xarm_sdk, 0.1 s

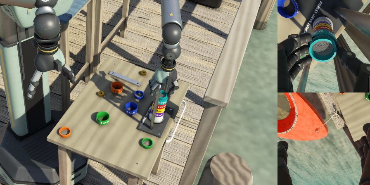R 497 -244 433, 0 0 -100, 0 100 0, 126, tips 0 -75 145, 23 74 147, 0 74 147, -23 74 147. L 587 248 170, 0 0 -100, 60 80 0, 46, tips 0 31 145, 23 -29 147, 0 -33 147, -23 -28 146. Base. Camera 1297 -751 1334, -46 55 -70, 69 72 11
right.set_servo_cartesian([496.7, -244.4, 432.5, 180.0, -0.1, 180.0])
right.set_gripper_position(850)
right.move_thumb(0.0, -75.3, 145.1)
right.move_index(23.0, 73.6, 146.7)
right.move_middle(0.0, 73.6, 146.7)
right.move_ring(-23.0, 73.6, 146.7)
left.set_servo_cartesian([587.0, 248.1, 170.1, 179.9, 0.2, 143.2])
left.set_gripper_position(313)
left.move_thumb(0.0, 31.5, 145.5)
left.move_index(23.0, -28.9, 146.7)
left.move_middle(0.0, -32.6, 147.2)
left.move_ring(-23.0, -28.4, 146.2)
base.move(0.0, 0.0, 0.0)

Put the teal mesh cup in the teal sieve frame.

right.set_servo_cartesian([496.7, -244.4, 432.5, 180.0, 0.0, 180.0])
left.set_servo_cartesian([586.9, 247.8, 170.1, 179.8, 0.2, 143.1])
left.set_gripper_position(322)
left.move_thumb(0.0, 32.3, 145.4)
left.move_index(23.0, -30.4, 146.7)
left.move_middle(0.0, -33.4, 147.1)
base.move(-0.1, -0.1, 0.0)
